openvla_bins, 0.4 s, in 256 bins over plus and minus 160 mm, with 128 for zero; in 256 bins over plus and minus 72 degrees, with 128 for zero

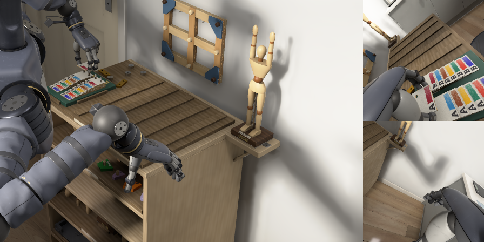R -72 136 1394, -3 85 53, 84 -26 48, 96, tips 15 -12 123, 21 106 124, 4 106 125, -13 107 122, -28 104 102. L -353 -204 2230, -3 85 53, -74 -38 55, 52, tips 15 -12 125, 24 -78 125, 7 -80 126, -10 -43 56, -22 -42 51. Base. Camera 1109, 4 -85 -53

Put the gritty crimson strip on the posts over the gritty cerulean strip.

128 128 128 128 128 128 255 128 128 128 128 128 128 128 128 128 128 128 128 128 128 128 115 130 136 128 128 128 98 128 128 128 128 128 128 128 128 128 128 128 128 128 128 128 128 128 128
